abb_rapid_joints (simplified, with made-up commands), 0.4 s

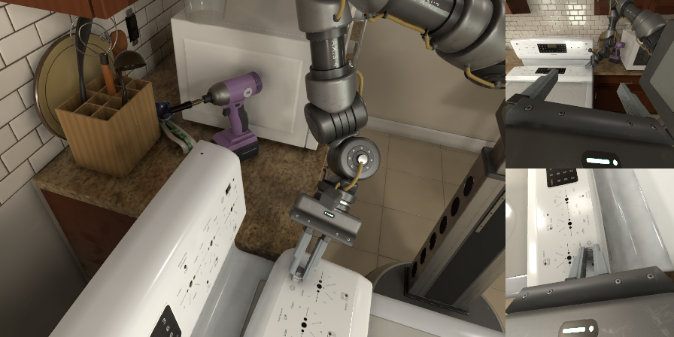R joints -39 126 -28 136 26 -48 -82, 428 -500 73, 70 -18 -69, -1 -97 24, 14. L joints 63 44 -26 139 -53 13 -89, 380 68 362, 3 -98 -18, -97 1 -23, 110. Torso joints 777. Camera 771 -491 621, -69 -21 -69, -32 95 3
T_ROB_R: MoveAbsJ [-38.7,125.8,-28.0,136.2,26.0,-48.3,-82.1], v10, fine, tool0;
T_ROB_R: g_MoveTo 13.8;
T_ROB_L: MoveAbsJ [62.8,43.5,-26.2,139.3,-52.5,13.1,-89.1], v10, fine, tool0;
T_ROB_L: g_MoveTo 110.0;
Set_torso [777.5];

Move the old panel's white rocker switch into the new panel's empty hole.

T_ROB_R: MoveAbsJ [-38.4,132.1,-29.3,131.9,19.8,-36.5,-67.1], v80, fine, tool0;
T_ROB_R: g_MoveTo 0.3;
T_ROB_L: MoveAbsJ [62.8,43.4,-26.3,139.3,-52.6,13.0,-89.1], v10, fine, tool0;
